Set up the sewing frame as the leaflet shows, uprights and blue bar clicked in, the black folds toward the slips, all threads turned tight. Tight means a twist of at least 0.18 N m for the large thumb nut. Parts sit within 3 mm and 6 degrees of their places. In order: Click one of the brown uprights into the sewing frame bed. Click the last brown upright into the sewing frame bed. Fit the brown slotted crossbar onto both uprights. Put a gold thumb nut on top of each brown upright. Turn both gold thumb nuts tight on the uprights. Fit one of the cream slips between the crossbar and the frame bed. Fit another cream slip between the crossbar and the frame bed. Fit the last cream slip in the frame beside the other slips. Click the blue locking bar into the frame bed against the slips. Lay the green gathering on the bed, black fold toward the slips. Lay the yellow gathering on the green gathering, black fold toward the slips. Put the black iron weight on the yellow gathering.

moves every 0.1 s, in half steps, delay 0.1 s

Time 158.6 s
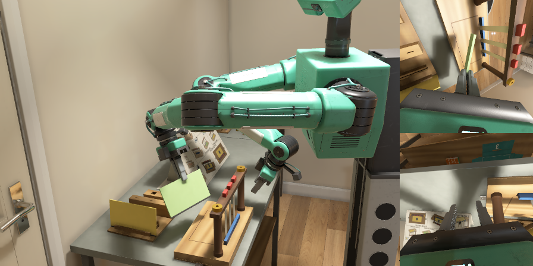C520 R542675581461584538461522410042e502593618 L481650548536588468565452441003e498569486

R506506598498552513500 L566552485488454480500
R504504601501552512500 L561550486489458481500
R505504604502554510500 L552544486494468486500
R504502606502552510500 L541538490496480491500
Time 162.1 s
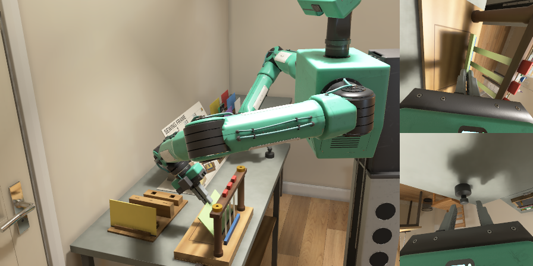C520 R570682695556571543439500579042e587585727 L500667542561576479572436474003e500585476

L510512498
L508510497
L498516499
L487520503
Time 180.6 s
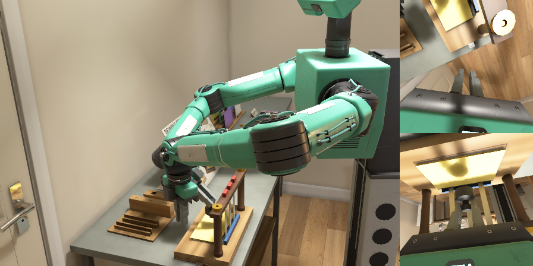C520 R503671537567570478532500595021e505607632 L480654495500600501558500418014e534569425

R502534501
R501514503
hold
hold
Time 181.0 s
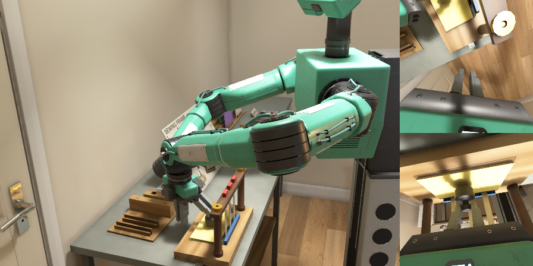C520 R502675537567571477532500595021e505609630 L480654495500600501558500418014e534569425

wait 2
L503498504
R502496505 L502496505
L502496505
R502498505
hold
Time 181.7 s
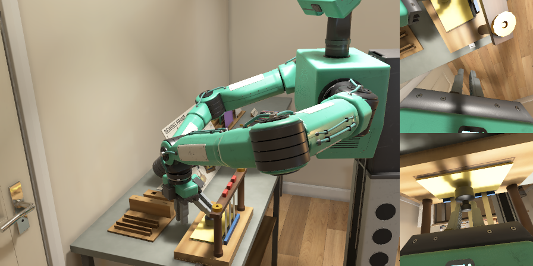C520 R502675537567571478532500595021e505609631 L480654495500600501558500418014e534569425

hold
R505502503501500503500
R508508506502500505500
R508510506501502507500
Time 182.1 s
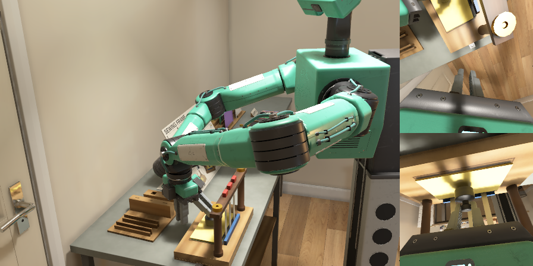C520 R503676538566571478532500595021e505609631 L480654495500600501558500418014e534569425

R506508505501500507500
R504506505
R503506504
hold
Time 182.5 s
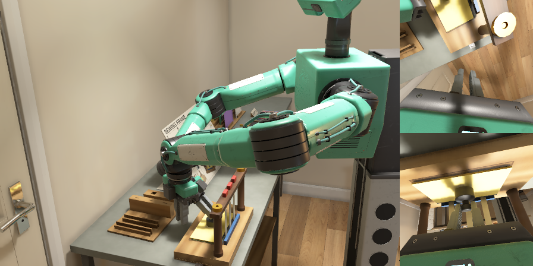C520 R504678538563574478532500595021e505609632 L480654495500600500558500418014e534569425

hold
R504500502500500500519
hold
hold
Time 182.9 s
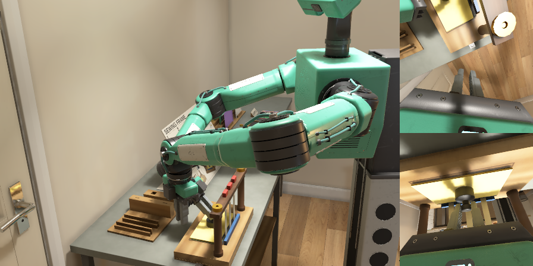C520 R504679538564574478532500595021e505610632 L480654495500600501558500418014e534569425

hold
hold
hold
R494488504
R483476507
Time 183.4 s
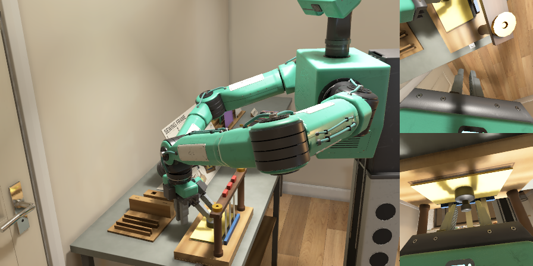C520 R503679539564574479532500595040e505609632 L480654495500600501558500418014e534569425

R469458513
R458442517
R455428517
R460420516
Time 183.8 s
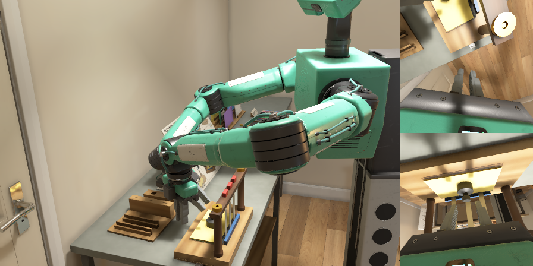C520 R496669541563574478532500595040e504605633 L480654495500600501558500418014e534569425

R471426512
R484442510
R489458508
R495474506
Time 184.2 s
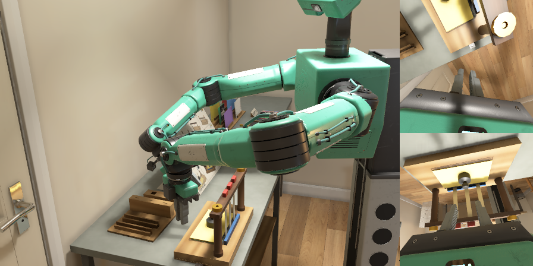C520 R490655543563574478532500595040e502597635 L480654495500600501558500418014e534569425

hold
R502496501
hold
hold
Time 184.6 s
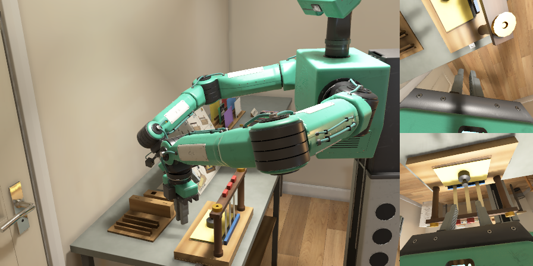C520 R489653544564574478532500595040e502595635 L480654495500600501558500418014e534569425

hold
hold
hold
hold
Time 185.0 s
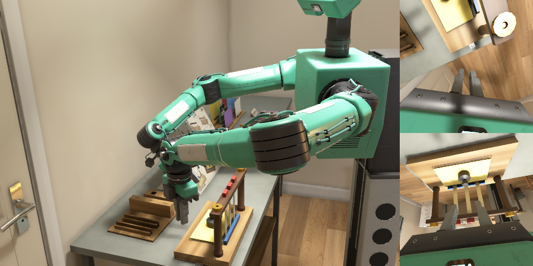C520 R489653543564574478532500595040e502595635 L480654495500600501558500418014e534569425

hold
hold
hold
hold
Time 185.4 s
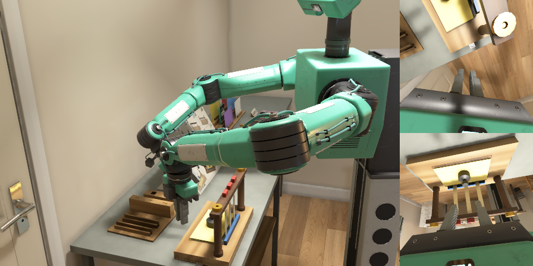C520 R489653543564574478532500595040e502595635 L480654495500600501558500418014e534569425

done
